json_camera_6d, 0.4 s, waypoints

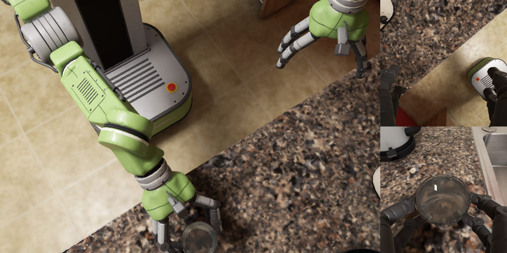R 11 210 761, 46 79 40, -80 57 -20, 64, tips 18 -40 146, 18 40 147, -18 35 147, -18 -35 147. L 249 -126 771, 1 49 87, -99 -14 9, 126, tips 18 74 147, 18 -74 147, -18 -74 147, -18 74 147. Camera 855, 0 -34 -94
{"right": {"position": [0.011, 0.210, 0.761], "rotation": [0.389, 0.230, -0.892, -0.799, 0.566, -0.202], "gripper": 0.064, "thumb": [0.018, -0.040, 0.146], "index": [0.018, 0.040, 0.147], "middle": [-0.018, 0.035, 0.147], "ring": [-0.018, -0.035, 0.147]}, "left": {"position": [0.249, -0.126, 0.771], "rotation": [-0.164, 0.862, -0.480, -0.986, -0.136, 0.093], "gripper": 0.126, "thumb": [0.018, 0.074, 0.147], "index": [0.018, -0.074, 0.147], "middle": [-0.018, -0.074, 0.147], "ring": [-0.018, 0.074, 0.147]}}

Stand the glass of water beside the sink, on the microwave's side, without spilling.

{"right": {"position": [0.011, 0.210, 0.762], "rotation": [0.389, 0.230, -0.892, -0.799, 0.566, -0.202], "gripper": 0.075, "thumb": [0.018, -0.046, 0.146], "index": [0.018, 0.046, 0.147], "middle": [-0.018, 0.046, 0.147], "ring": [-0.018, -0.045, 0.147]}, "left": {"position": [0.249, -0.127, 0.771], "rotation": [-0.164, 0.862, -0.480, -0.986, -0.136, 0.094], "gripper": 0.126, "thumb": [0.018, 0.074, 0.147], "index": [0.018, -0.074, 0.147], "middle": [-0.018, -0.074, 0.147], "ring": [-0.018, 0.074, 0.147]}}
